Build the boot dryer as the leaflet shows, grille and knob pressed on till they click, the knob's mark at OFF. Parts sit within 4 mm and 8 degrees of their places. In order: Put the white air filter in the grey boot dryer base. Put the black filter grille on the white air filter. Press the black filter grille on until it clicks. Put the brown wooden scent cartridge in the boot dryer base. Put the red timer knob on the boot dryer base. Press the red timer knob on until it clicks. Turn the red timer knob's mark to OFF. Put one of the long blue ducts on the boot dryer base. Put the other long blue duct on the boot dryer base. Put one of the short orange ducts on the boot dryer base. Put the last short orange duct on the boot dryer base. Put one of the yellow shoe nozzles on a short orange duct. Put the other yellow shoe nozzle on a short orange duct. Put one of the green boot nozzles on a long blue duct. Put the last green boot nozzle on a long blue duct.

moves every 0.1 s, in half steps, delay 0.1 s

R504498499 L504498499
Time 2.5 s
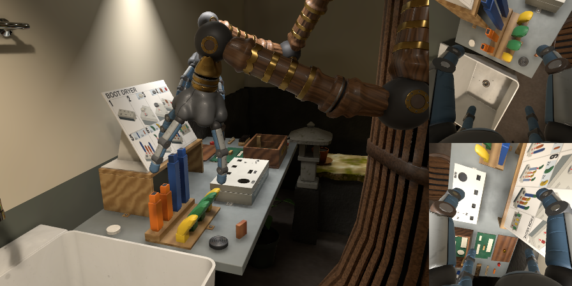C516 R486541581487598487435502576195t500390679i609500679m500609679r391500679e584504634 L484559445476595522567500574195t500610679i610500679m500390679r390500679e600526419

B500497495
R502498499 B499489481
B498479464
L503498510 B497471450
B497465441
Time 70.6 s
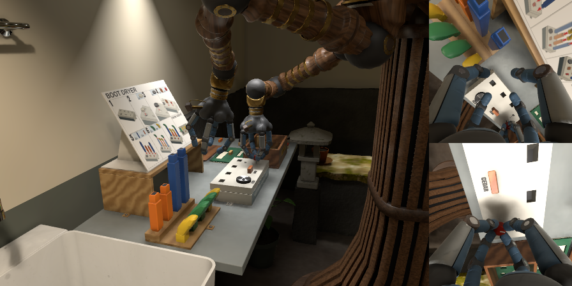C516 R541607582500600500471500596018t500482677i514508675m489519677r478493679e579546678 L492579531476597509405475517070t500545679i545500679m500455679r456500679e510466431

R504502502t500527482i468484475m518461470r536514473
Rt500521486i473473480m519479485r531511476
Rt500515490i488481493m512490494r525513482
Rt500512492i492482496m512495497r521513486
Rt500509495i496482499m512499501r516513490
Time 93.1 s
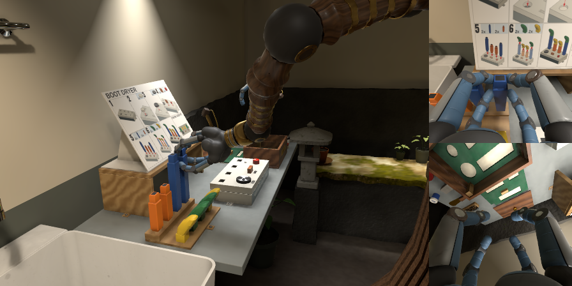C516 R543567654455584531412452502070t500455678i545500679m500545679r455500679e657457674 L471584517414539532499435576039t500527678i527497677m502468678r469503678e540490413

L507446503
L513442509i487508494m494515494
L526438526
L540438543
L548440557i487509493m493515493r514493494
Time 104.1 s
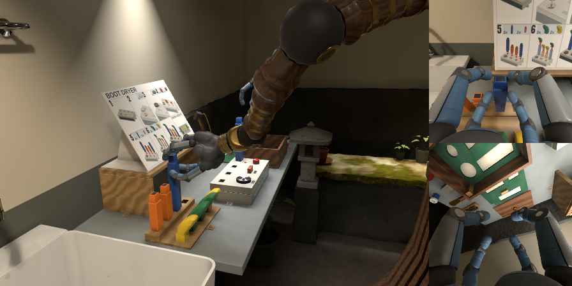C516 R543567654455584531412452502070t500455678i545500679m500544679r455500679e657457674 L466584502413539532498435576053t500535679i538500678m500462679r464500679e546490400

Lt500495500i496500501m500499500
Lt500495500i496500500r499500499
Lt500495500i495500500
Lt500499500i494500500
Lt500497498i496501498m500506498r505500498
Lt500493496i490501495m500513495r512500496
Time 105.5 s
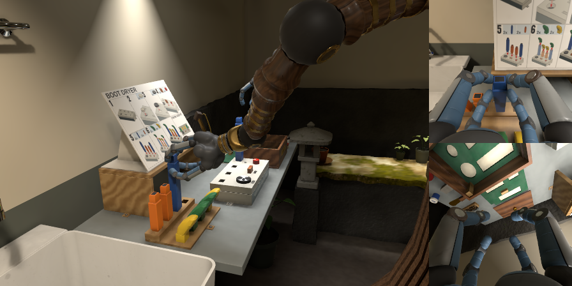C516 R543567654455584531412452502070t500455678i545500679m500545679r455500679e657457674 L466583502413539531498435576039t500526678i528497678m503467678r470503677e546490400

L503456498i486507493m495514494r511495495
L508444502
L516442511i486508493r511494495
L534444530500502500500
L552446547i486509493m494514494
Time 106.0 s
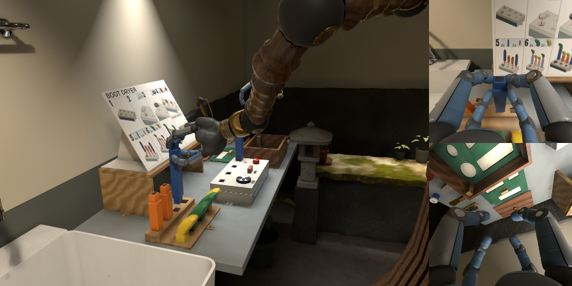C516 R543567654455584531412452502070t500455678i545500679m500545679r455500679e657457674 L469571504414539532498435576040t500526678i528498678m503467678r470502677e544482399

L565452556
L571460562500500500500i486510493r511493495
L573468565500502500500
L573478565
L574488564t501490495i486511493m493514494
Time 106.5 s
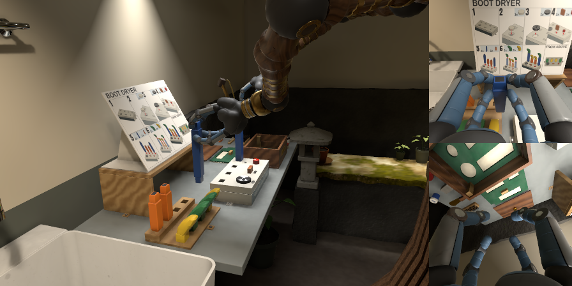C516 R543567654455584531412452502070t500455678i545500679m500545679r455500679e657457674 L487560521414540533499435576040t500526678i528498678m502467678r470502677e540479407

L574498564
L568510558500502500500
L557522549
L535530528t501490495r511492495
L514530507
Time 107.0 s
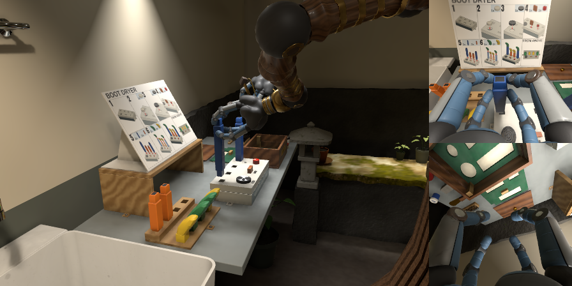C516 R543567655455584531412452502070t500455678i545500679m500545679r455500679e657457674 L505563537415540534500435576040t500526678i528498678m502467678r470502677e537488422

L503518498
hold
Lt501490495m492514494r511491495
hold
hold
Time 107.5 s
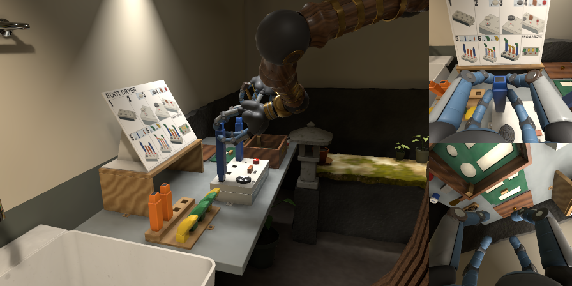C516 R543567654455584531412452501070t500455678i545500679m500545679r455500679e657457674 L505566537415540534500435576040t500526678i528498678m502467678r470502677e538491425

L502500499
L500504500
L498508501
L500510500t501490495m491514494
L502510499
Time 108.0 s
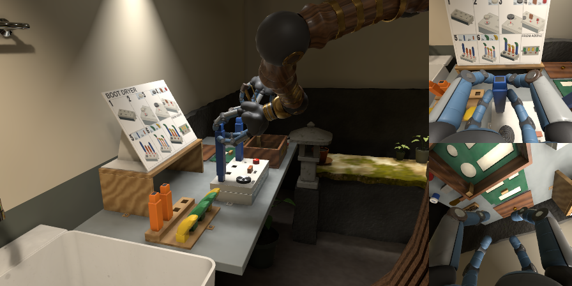C516 R543567654455584531412452502070t500455678i545500679m500545679r455500679e657457674 L505568538415540534500435576040t500526678i528498678m502467678r470502677e538492425

L503508498t501490495m490514494r511490495
L502508496t501490495
L502510496t501490495
L502510496t501490495
L501510497t501490495
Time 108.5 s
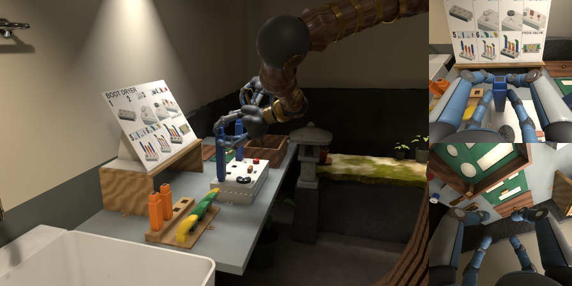C516 R543567654455584531412452502070t500455678i545500679m500545679r455500679e657457674 L505571538415540534500435576040t500526678i528498678m502467678r470502677e538494426

L501510497t501490495m489514494r512490494
L503510498t502490495
L503506498503500501500t502490495
Lt502490495
L501498497t502490495
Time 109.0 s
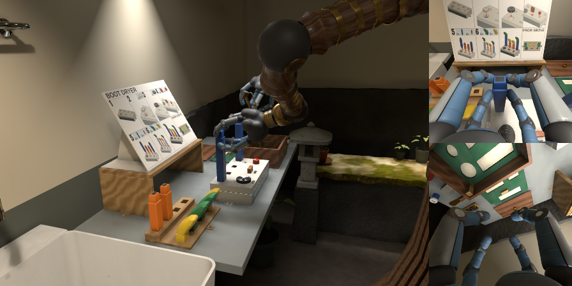C516 R543567654455584531412452502070t500455678i545500679m500545679r455500679e657457674 L505574538415540534500435576040t500526678i528498678m502466678r470502677e539496427

Lt502490495
Lt502490495i487508494m491514494r511492495
Lt501495498i494504498m496506498r505496498
Lt500501500i500501500m500500501r500499500
Li501500500m500499500r499500500
Lt500502500i501501500m499498500r498500500
L501498497500500500500t500502500i502501500r497499500
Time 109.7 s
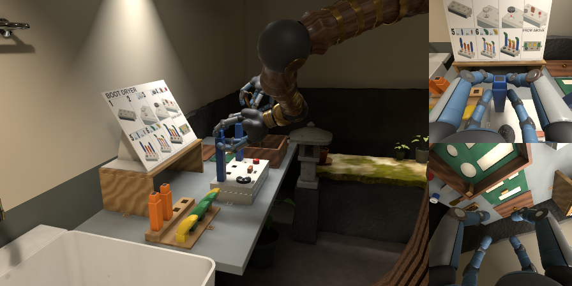C516 R543567654455584531412452502070t500455678i545500679m500545679r455500679e657457674 L505574538415540534500435576043t500528678i530497678m504465678r469502677e539496427

Lt500503500i503501500m498497500r496499500
Lt500513500i511502500m498490500r489498501
Lt500514500i511502500m497487500
Lt500510500i508502500m498492500
Lm499498501r498499501
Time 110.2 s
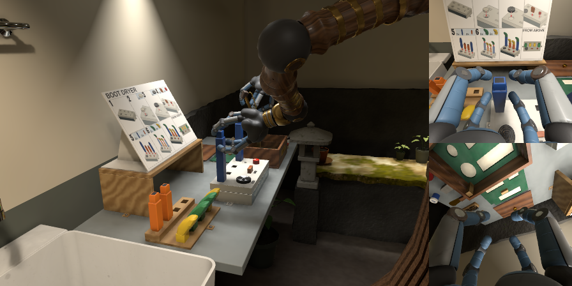C516 R543567654455584531412452502070t500455678i545500679m500544679r455500679e657457674 L505574538415540534500435576066t500541678i540499678m501455678r459501678e539495427

L515494493m500503500
L534484486m500505500
L545476474i500500501r501500500
L547476462t500502501i502500501m500501500r499500500
L528482444t500503501i503500501m500498501r497500500e508490454
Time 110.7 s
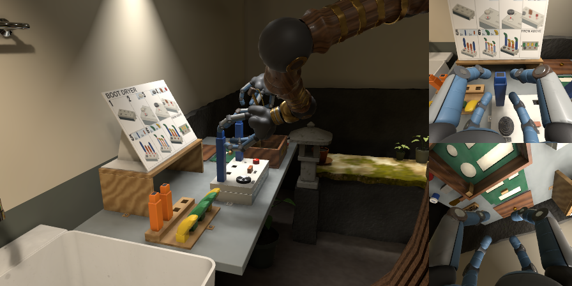C516 R543567654455584531412452502070t500455678i545500679m500545679r455500679e657457674 L512570534415540534500435576065t500542678i542500679m500458678r458500679e539495424

L500492422i503500500m500498500
L471508414t500501500r498500500
L451524417499498498500
L441534424
L437538431e522494445
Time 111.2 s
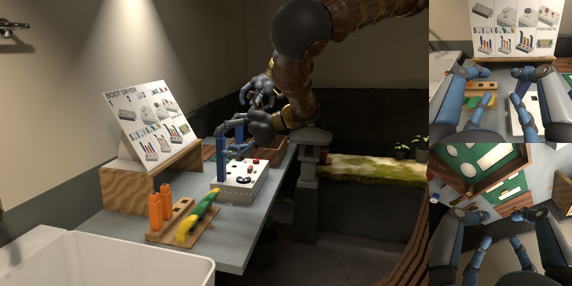C516 R543567654455584531412452501070t500455678i545500679m500544679r455500679e657457674 L506572514415540533499435576069t500544679i545500679m500456679r455500679e542489407

L436540434e537520436
L436540434e541526438
L436540434502498499500e545532440
L436540434e537526455
L436540434e539530458
